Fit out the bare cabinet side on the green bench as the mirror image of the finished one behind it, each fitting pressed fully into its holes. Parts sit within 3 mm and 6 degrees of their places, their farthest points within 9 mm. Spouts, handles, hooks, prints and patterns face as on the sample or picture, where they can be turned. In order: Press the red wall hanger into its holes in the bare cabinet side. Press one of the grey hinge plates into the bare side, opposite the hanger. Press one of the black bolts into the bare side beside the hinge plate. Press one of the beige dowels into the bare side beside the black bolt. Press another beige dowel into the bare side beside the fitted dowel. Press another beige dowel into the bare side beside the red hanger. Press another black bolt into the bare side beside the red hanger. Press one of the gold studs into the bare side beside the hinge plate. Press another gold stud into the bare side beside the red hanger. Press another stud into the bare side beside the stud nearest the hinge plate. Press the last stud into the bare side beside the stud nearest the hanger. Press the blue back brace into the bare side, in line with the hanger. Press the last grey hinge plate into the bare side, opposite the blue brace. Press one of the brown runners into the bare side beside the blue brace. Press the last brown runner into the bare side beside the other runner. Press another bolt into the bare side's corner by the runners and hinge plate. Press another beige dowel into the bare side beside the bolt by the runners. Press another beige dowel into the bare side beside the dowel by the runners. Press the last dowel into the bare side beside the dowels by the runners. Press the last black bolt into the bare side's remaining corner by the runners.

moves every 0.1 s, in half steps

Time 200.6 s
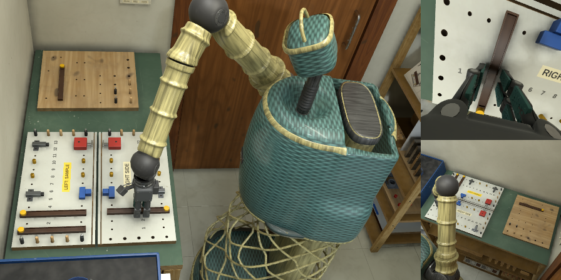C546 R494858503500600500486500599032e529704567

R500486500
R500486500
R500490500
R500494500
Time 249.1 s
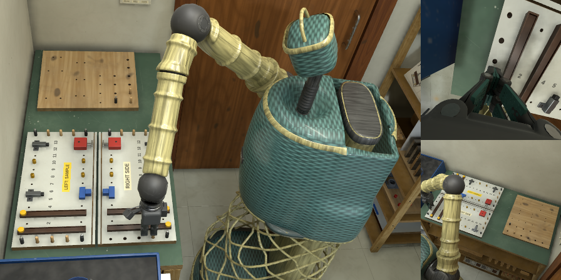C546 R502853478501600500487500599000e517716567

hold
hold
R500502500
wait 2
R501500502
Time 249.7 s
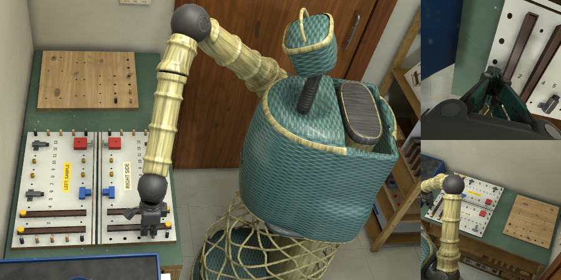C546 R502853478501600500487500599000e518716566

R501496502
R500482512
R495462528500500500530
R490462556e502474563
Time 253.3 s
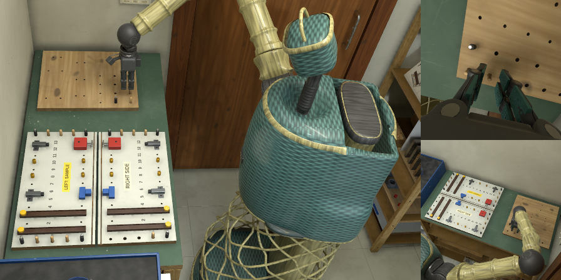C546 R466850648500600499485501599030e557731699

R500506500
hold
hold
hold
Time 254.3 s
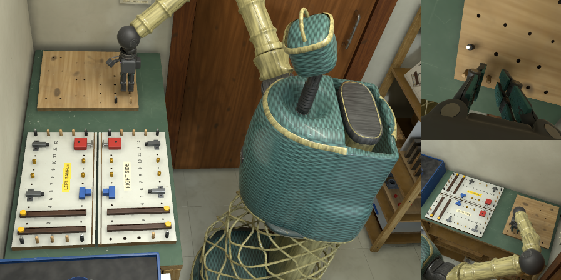C546 R466853648500600500485500599030e556731699

R498534496
R499526498
R502514499
R502506499
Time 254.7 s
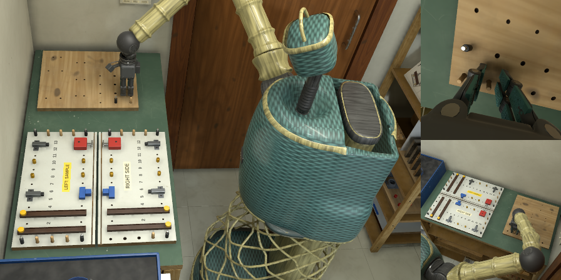C546 R466858648500600500485500599030e553733698

Re500508504
hold
R500500500500500500470
hold
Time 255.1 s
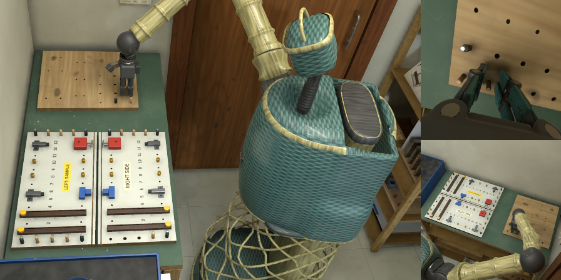C546 R466858648500600500485500599020e553733698

hold
hold
hold
hold
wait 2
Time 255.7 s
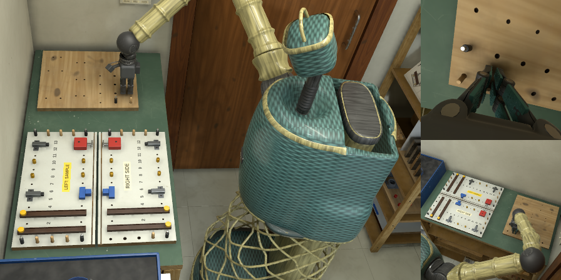C546 R466858648500600500485500599008e553734698

R502486499
R502472499
R501454497
R501442490e521482500
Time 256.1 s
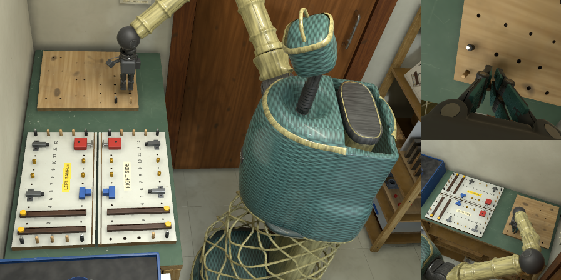C546 R466851648499600500485500599008e556731698

R506444458e508474486
R511456424e488464466
R512474398e470462450
R515490389e459466445
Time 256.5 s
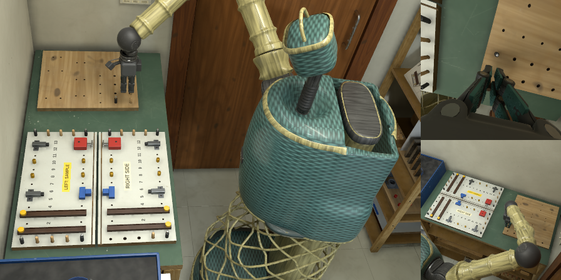C546 R468843630500600501485499599008e554724691

R516500388e455470443
R516500388e455472438
R515500387e453474435
R515500387e454474432
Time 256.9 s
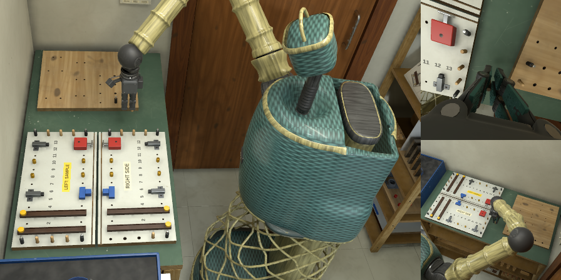C546 R472843606500600501485499599008e544717677

R517500386e455476426
R516500388e456478424
R515500389e457480421
R516500388e459482417
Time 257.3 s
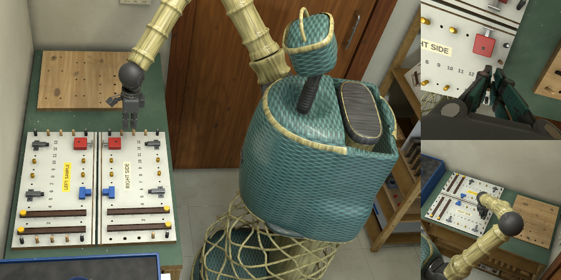C546 R476843582500600501485499599008e534711659

R515500387e461486416
R515500387e463488415
R515500387e466492414
R515500387e468494413
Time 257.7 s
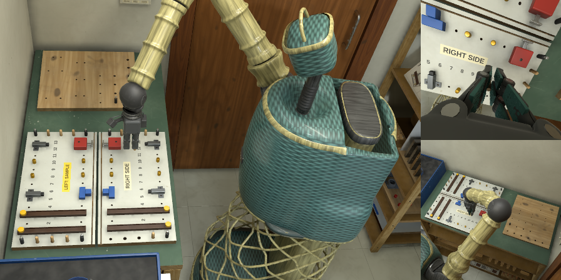C546 R479843557500600501485499599008e526708639

R516500388e473496412
R515500389e474498411
R515500389e476500410
R515498387e481502410
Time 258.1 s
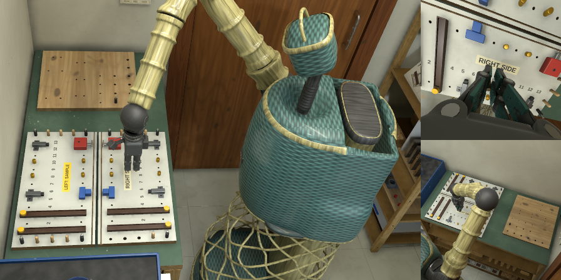C546 R483843533500600501485499599008e521707619

R515500387e483506411
R516500388e485508410
R515500389e489510413
R515500389e490514414
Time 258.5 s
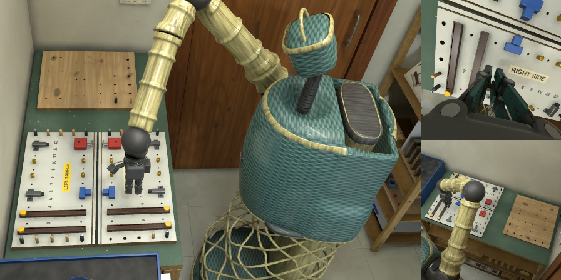C546 R486843509500600501485499599008e518708598

R516500388e492516415
R515500389e496516413
R515506394e497520415
R515512403e495524421
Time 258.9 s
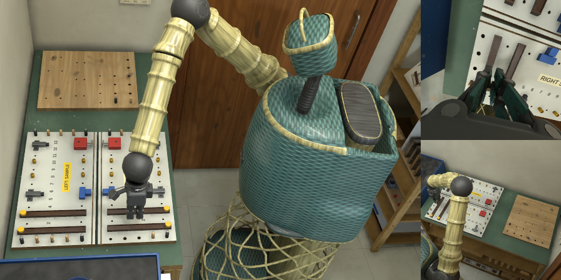C546 R490844485500600501485499599008e517712579

R511528428
R504542457
R502540483497502499500
R501528497
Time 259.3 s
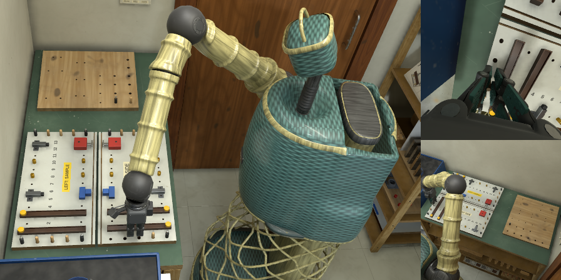C546 R491851476501600500486500599008e515718567

R501514502
hold
hold
hold
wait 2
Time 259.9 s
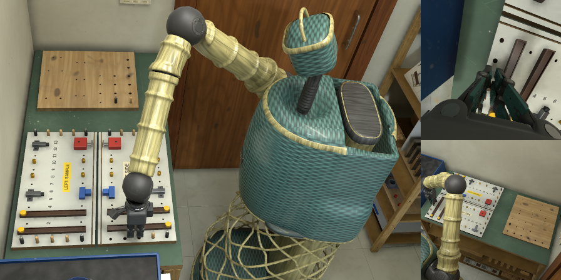C546 R491852477500600500486500599008e515718567

R498504501
R496506502
R496508502
R498510501
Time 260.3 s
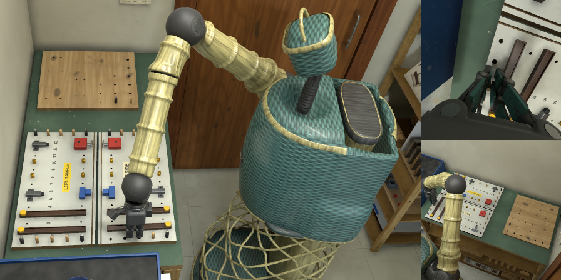C546 R491854477500600500486500599008e514719567

R500512500
R500514500
hold
R500510500
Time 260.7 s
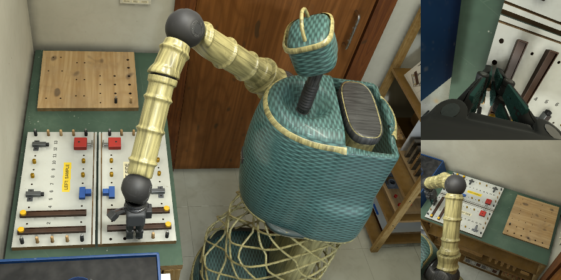C546 R491855477501600500486501599008e514720566

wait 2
R500512500
R500516500
hold
R500516500501500502514
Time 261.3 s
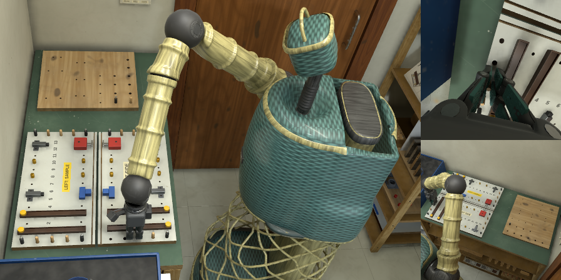C546 R491856477501600500486501599008e513720566

hold
hold
hold
R501494502
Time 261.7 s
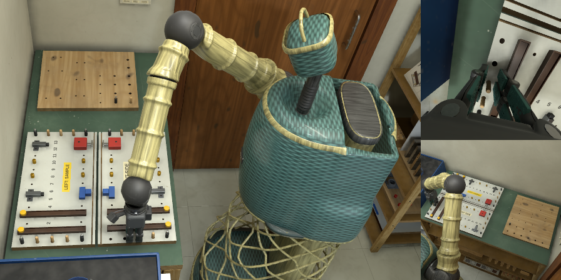C546 R491857477500600500486500599022e514721565

R501480502e500494512
R500466500e503488519
R500464500
R502472499
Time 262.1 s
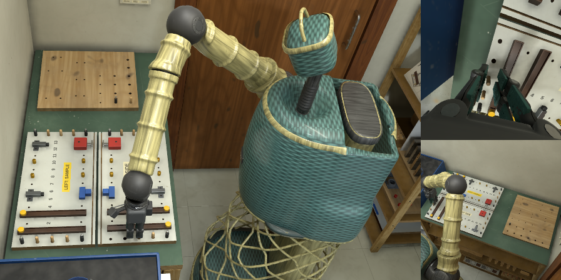C546 R491851477500600500486500599022e515718568

R502484499
R499494498
hold
hold
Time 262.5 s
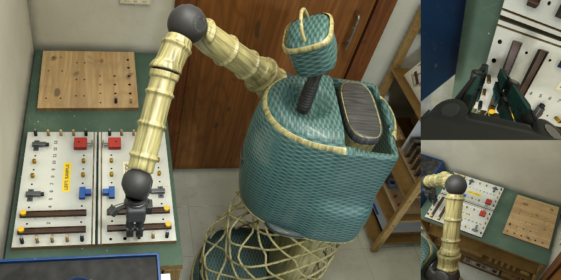C546 R491849477500600500486500599022e515717568

R502500499500500500478
hold
hold
hold
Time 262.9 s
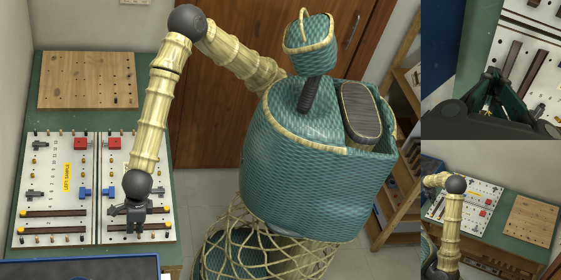C546 R491849477500600500486500599000e515717568

hold
R500508500
R500518500
R500522500
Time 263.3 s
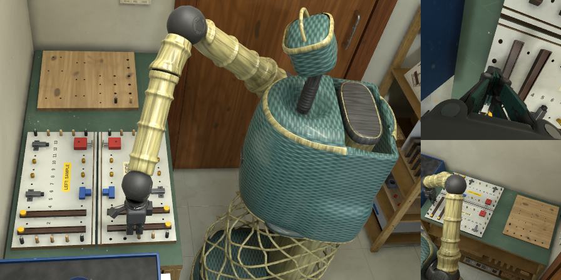C546 R491851477500600500486500599000e515718567

R500520500
R501528502
R499534503
R499534503
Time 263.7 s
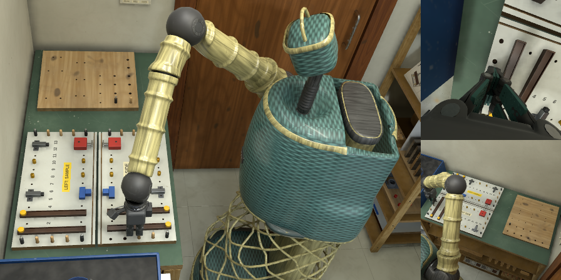C546 R491853477501600500486500599000e514719567

R499532503
hold
hold
R501510502e501502497
R500490504
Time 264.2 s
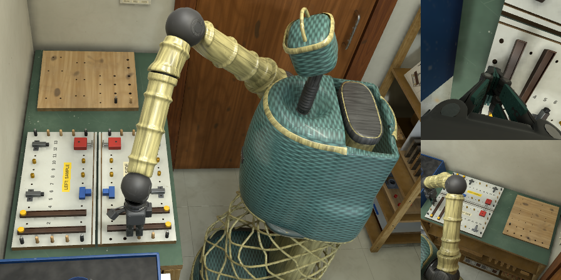C546 R491853477501600500487500599000e514720567

R498470522
R494452544500500500530
R488462575e505470572
R486484599500498500500e500476584
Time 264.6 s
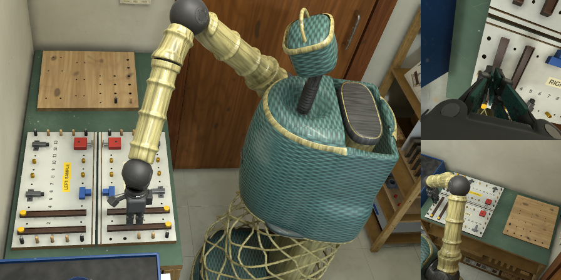C546 R489846486500600500486500599014e516714577

R483496610e501480589
R484498612e503482589
R485498611e505484588
R484500609e507488587
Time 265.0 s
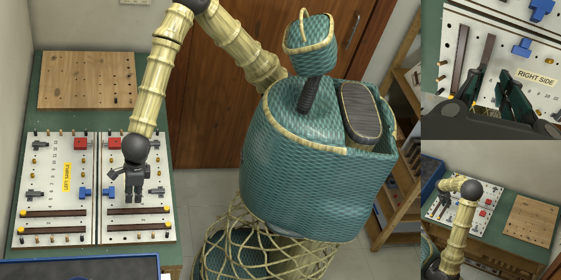C546 R486845510500600499485501599030e517709597

R484500612e510490588
R484500612e514492588
R484498609e517494589
R484498609e518498588
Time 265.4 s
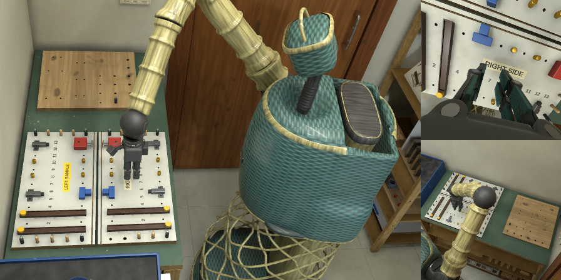C546 R482845535500600499485501599030e519708617

R484500612e521500589
R484500612e524504590
R484498609e527506588
R484498609e529508587
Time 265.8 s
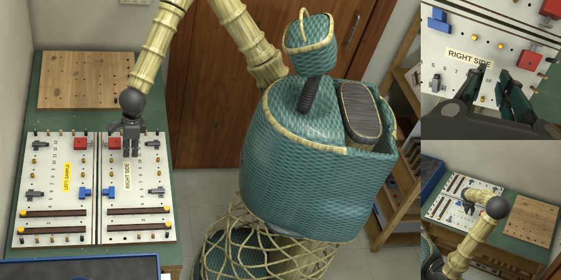C546 R479845559500600499485501599030e525709638

R484498609e533510585
R483500610e534512584
R484500612e536516583
R485498611503498501500e540518581
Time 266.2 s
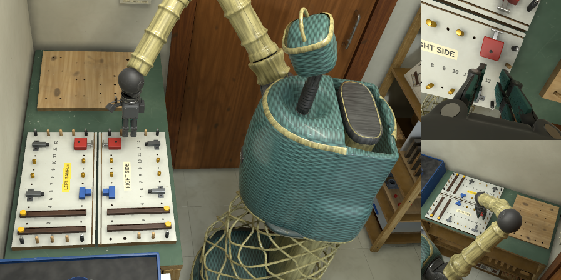C546 R475845583500600499485501599030e532712658

R485498611e543520579
R483498610e543522574
R483498610e543524570
R483498610e544526567
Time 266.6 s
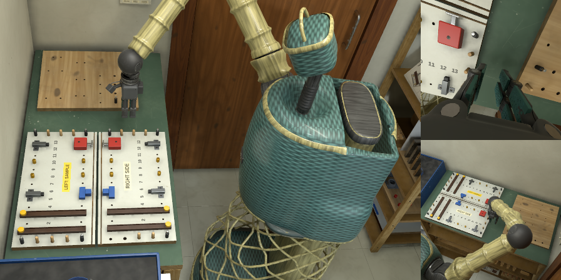C546 R472845608500600499485501599030e542717676

R483498607e543526563
R485500602e539526554
R485506586e530524543
R489512563e518520529
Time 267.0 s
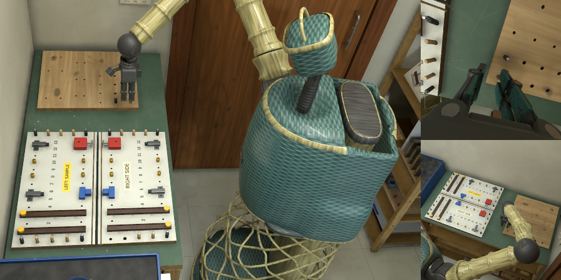C546 R469846630500600499484501599030e551724689

R494518535e502514512
R498520513
R498512501
hold
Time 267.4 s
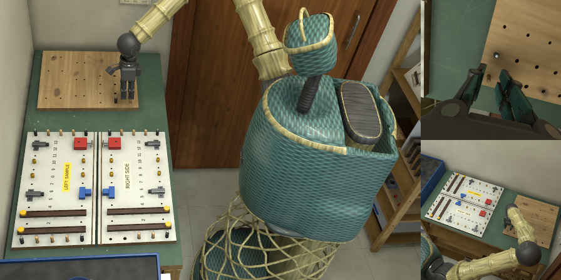C546 R468850634500600500485500599030e551726691

hold
hold
hold
hold
hold
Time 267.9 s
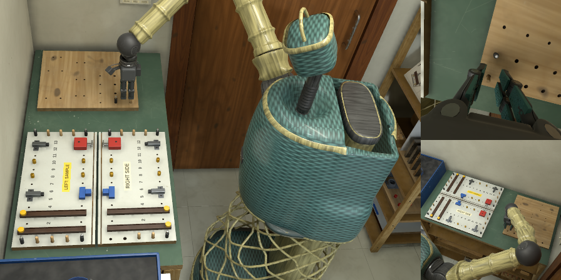C546 R468850634500600500485500599030e551726691

R503520496
R503538496
R502538499
R501528502e487512500
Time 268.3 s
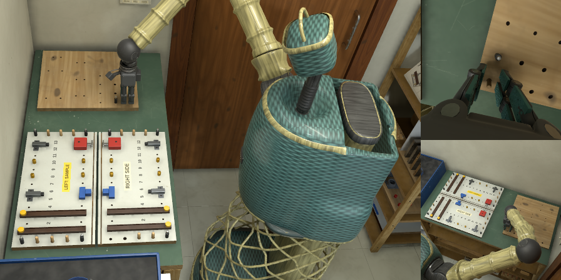C546 R468856634500600500485500599030e548727690

R502514499e492510502
R501506497
hold
hold
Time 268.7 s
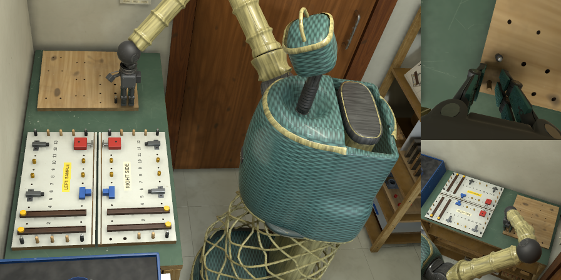C546 R468858634500600500485500599030e547728690

R500500500500500500470
hold
hold
hold
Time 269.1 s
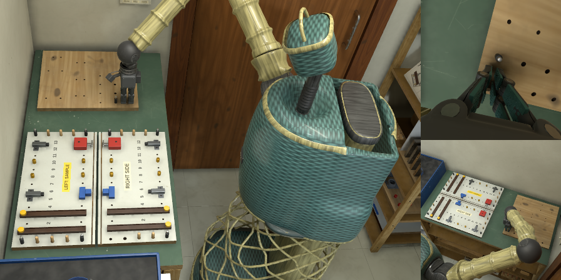C546 R468858634500600500485500599008e547728690

hold
hold
R502486499
R502472499
R501454497
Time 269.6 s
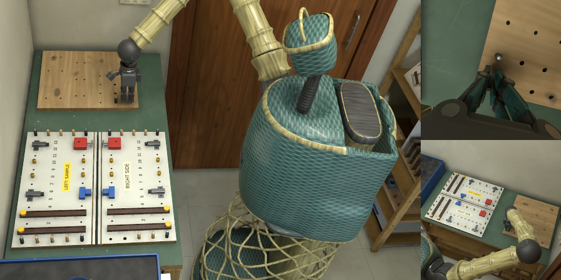C546 R468855634500600500485500599008e548727690

R500442491e523484501
R503444460e507476485
R506454424e488468461
R507474400e467466443
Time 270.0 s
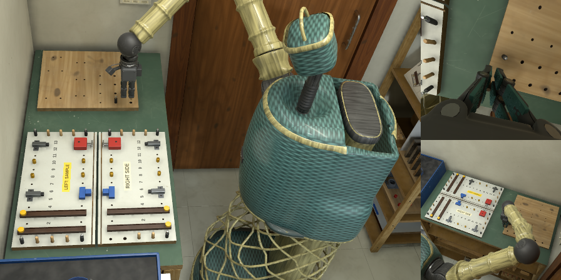C546 R469844626499600500485500599008e550721687

R508490389e455470434
R508500389e448474430
R508502389e449478428
R509502388e452480426
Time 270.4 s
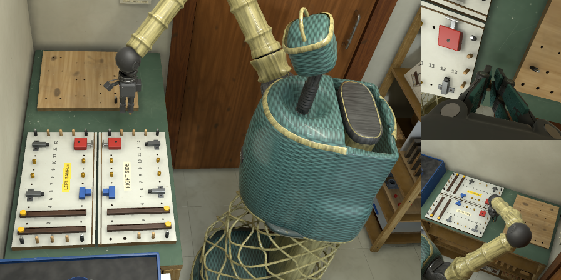C546 R471843602500600501485499599008e540715671

R510500385e454482420
R508500386e456484419
R507500387e458488418
R508500389e459490417
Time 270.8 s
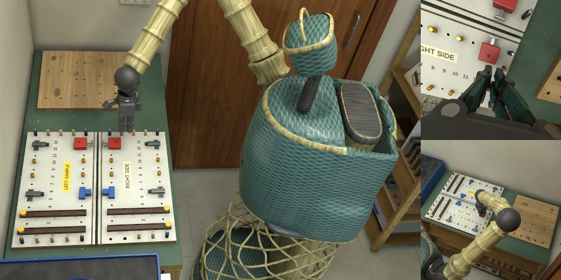C546 R472843577500600501485499599008e530710652

R509500388e461492416
R507500387e465494414
R507500387497502499500e468498413
R508502389e471500413
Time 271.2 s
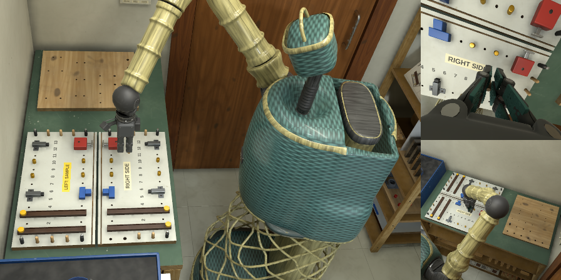C546 R474843553500600501485499599008e522709632

R508500389e473502412
R509500388e477504412
R509500388e480508413
R508500389e482510412
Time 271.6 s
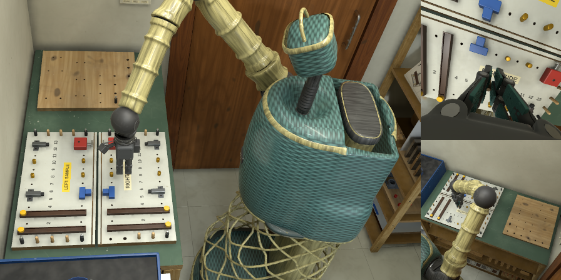C546 R476843528501600501486500599008e517709612

R506500390e484512413
R508500389e484516413
R510500390e488516415
R508500390e491518413
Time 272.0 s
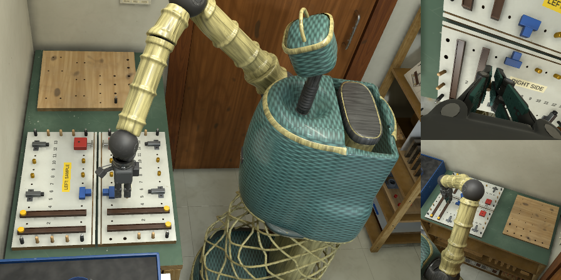C546 R478843504501600501486500599008e514712593

R508500390e494522414
R508506393e493526417
R508514402500502500500e494530421
R506528428e492530436
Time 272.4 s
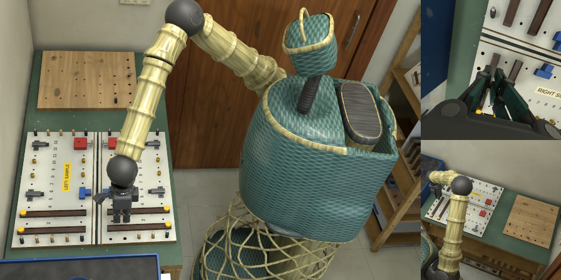C546 R480844481501600501486499599008e513718574

R502542458e491528455
R499540482e491520475
R501528497e492512490
R501514502
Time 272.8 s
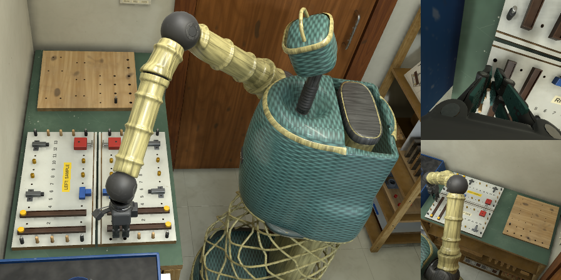C546 R480852475501600501486500599008e511723567

hold
hold
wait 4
R498502501
R496506502
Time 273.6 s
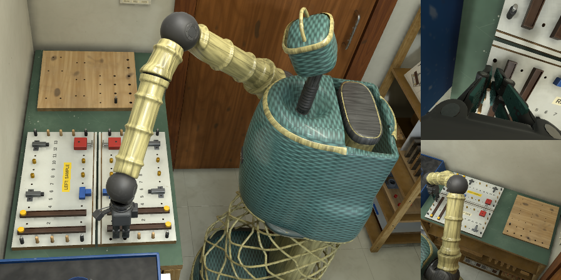C546 R480853475501600500486500599008e510723567

R497508499
R499510498
R500512500
R501512502
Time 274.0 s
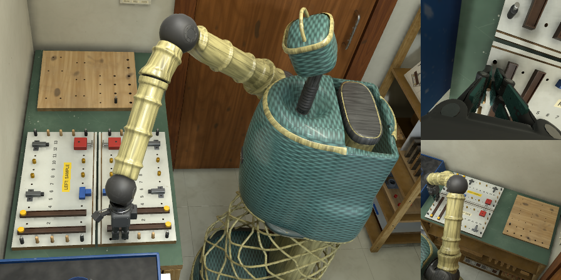C546 R480855475501600500486500599008e510725566

R501508502
hold
hold
R500510500
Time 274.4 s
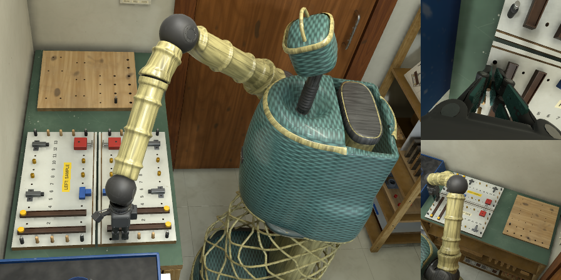C546 R480855475501600500486500599008e510725566

R500512500
R500512500
R501512502499500503514
hold
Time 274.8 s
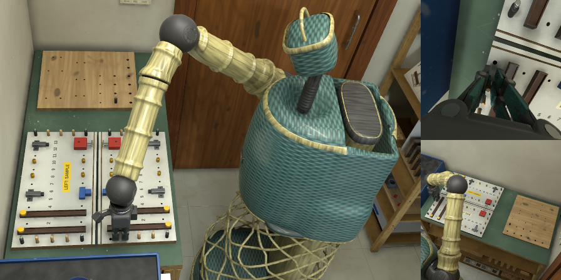C546 R480857476500600500486500599018e510725565

R500508500500500500500
hold
R500496500
R500482500
